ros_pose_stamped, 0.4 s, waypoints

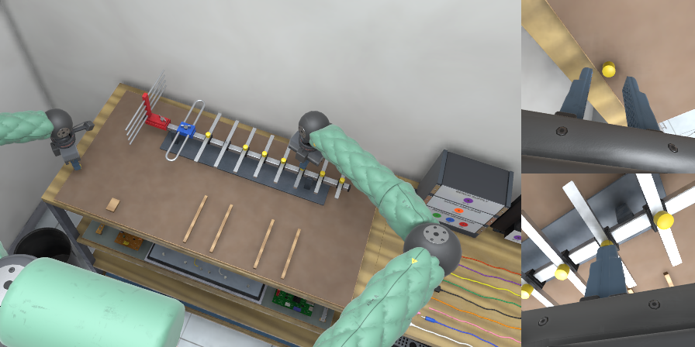R 869 12 142, 0 0 -100, -11 -99 0, 0. L 525 671 56, 0 -1 -100, -57 -82 1, 36. Camera 48 -202 1455, 47 21 -86, 50 -86 7
right_pose: {position: {x: 0.8686, y: 0.0124, z: 0.1421}, orientation: {x: 0.998, y: -0.057, z: 0.002, w: 0.001}}
right_gripper: {position: 0.0000}
left_pose: {position: {x: 0.5247, y: 0.6714, z: 0.0565}, orientation: {x: 0.955, y: -0.298, z: 0.000, w: 0.003}}
left_gripper: {position: 0.0361}

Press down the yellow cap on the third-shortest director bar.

right_pose: {position: {x: 0.8692, y: 0.0121, z: 0.1377}, orientation: {x: 0.998, y: -0.057, z: 0.001, w: 0.000}}
left_pose: {position: {x: 0.5252, y: 0.6710, z: 0.0510}, orientation: {x: 0.955, y: -0.297, z: -0.002, w: 0.000}}
